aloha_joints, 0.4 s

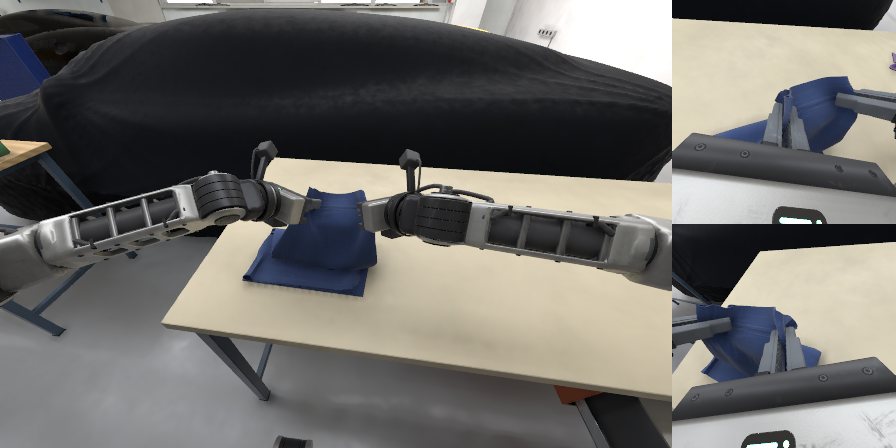R joints 76 37 -90 115 24 -54 73, 519 -15 350, 73 44 -53, 47 -88 -8, 8. L joints 59 52 -69 118 38 -45 45, 522 98 351, 70 -48 -53, -53 -84 7, 7. Torso joints 398. Base. Head 6 43. Camera 123 8 667, 73 7 -68, 10 -100 0
[1.028, 0.901, -1.211, 2.053, 0.664, -0.779, 0.782, 0.06, 1.322, 0.641, -1.574, 2.013, 0.417, -0.934, 1.269, 0.07, 0.398, 0.000, 0.000, 0.000, 0.099, 0.750]

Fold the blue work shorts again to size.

[1.122, 0.890, -1.212, 2.031, 0.766, -0.815, 0.747, 0.05, 1.392, 0.638, -1.547, 1.994, 0.527, -0.940, 1.218, 0.06, 0.398, 0.000, 0.000, 0.000, 0.100, 0.750]
